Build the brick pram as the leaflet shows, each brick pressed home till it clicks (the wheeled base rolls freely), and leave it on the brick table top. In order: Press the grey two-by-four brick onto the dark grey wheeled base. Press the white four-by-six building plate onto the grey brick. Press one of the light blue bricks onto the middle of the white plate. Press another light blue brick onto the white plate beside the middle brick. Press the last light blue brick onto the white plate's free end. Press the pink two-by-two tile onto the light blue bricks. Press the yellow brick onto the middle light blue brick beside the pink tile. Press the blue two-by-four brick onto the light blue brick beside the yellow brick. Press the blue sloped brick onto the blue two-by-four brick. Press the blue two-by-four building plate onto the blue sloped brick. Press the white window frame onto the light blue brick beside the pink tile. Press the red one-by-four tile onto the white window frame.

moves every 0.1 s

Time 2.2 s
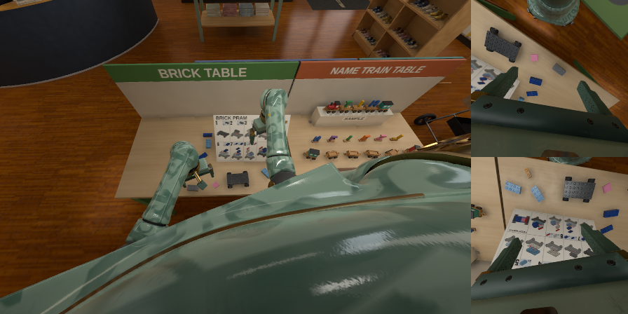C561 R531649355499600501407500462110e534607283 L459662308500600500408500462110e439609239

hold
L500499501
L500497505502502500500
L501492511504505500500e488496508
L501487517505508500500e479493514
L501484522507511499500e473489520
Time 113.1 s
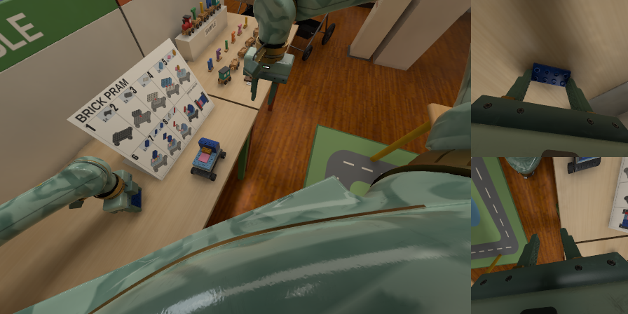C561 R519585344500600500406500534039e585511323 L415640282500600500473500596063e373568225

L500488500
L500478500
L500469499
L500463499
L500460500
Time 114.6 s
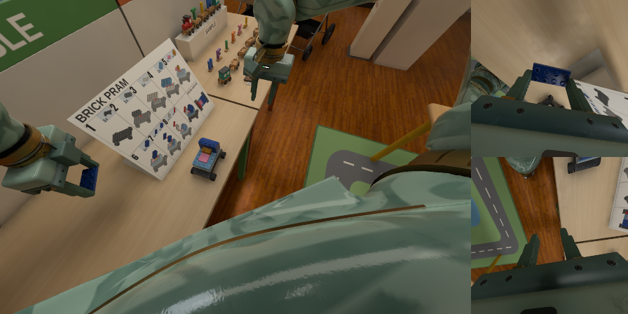C561 R519585344500600500406500534039e585511323 L415589282500600500473500596063e367542229

hold
B500500499
B501501492
B502504480
B504506465
B505508451
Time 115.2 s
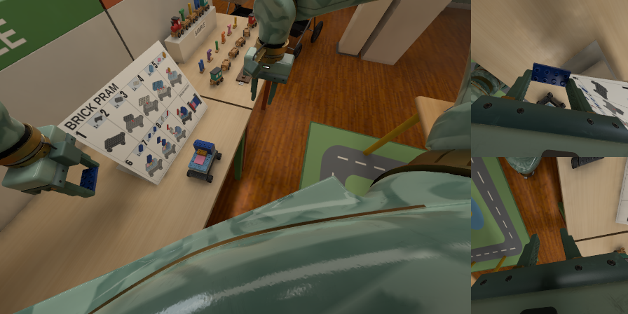C561 R519585344500600500406500534039e585511324 L415590282500600500473500596063e367542229

B507510440
B508512432
B508512427
L500500500 B508512425
B508512427
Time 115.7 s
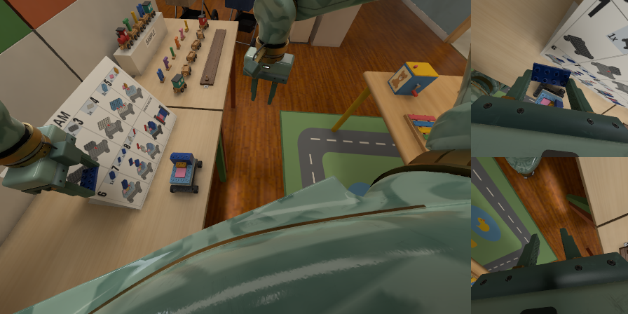C561 R519585344500600500406500534039e583511326 L415590283500600500473500596063e368542225

B508511433
B507510442
B505508453
B503506465
B502503480
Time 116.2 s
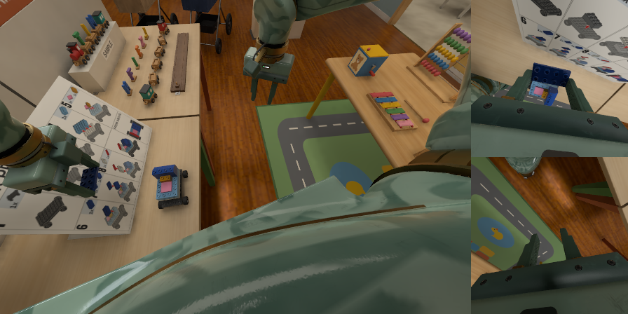C561 R519585344500600500406500534039e586511323 L415590283500600500473500596063e367542229

hold
hold
hold
hold
hold
hold
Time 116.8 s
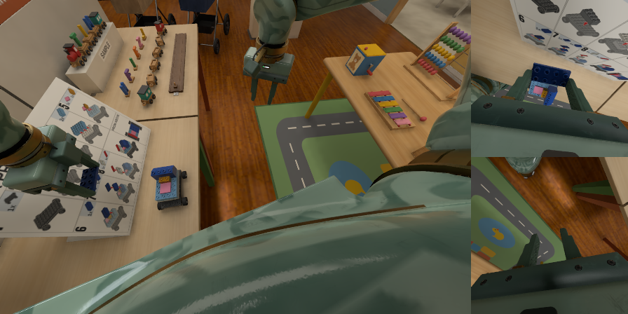C561 R519585344500600500406500534039e585511323 L415590283500600500473500596063e367542229

L503501501500496500500
L507502503500491500500
L510504505500485500500
L512505506500482500500
L513505506500481500500
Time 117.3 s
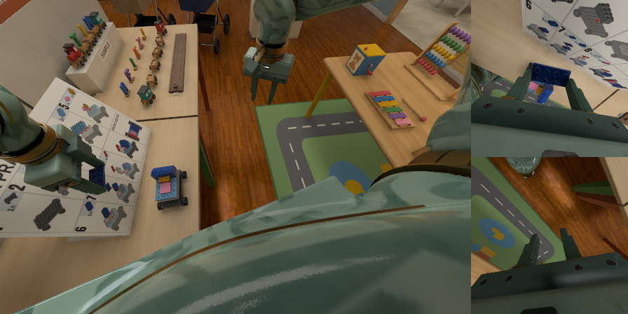C561 R519585344500600500406500534039e585511323 L418591285500600500455500589063e368542233

L513505506501481500500
L514505506501481500500
L514505506500481500500
L513505506500481500500
L513505506500481500500
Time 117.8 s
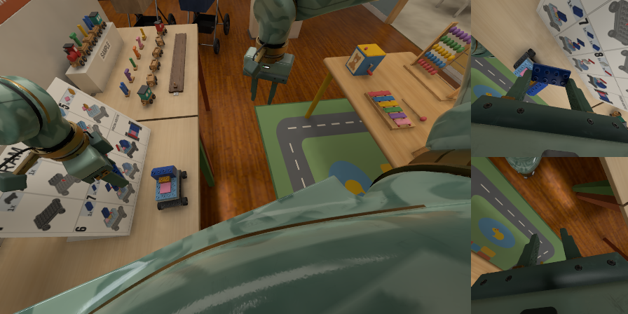C561 R519585344500600500406500534039e585511323 L426594288500600500427500568063e371542241

L513505506500481500500
L513505506500481500500
L514506506500481500500
L514505506501481500500
L513505506501481500500
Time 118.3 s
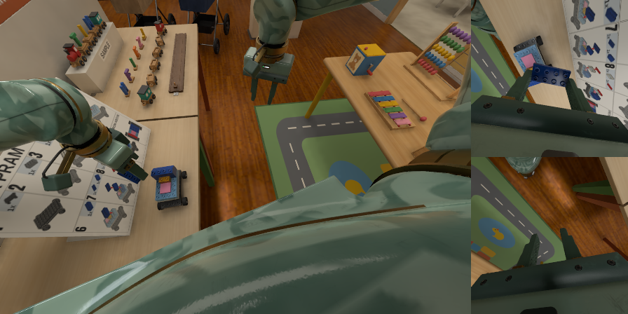C561 R519585344500600500406500534039e585511323 L433597291500600500408500538063e375541248

L513505506500481500500
L513505507500481500500
L513505507501481500500e509502513
L512506506501481500500e509503512
L512506505500482500500e508502511
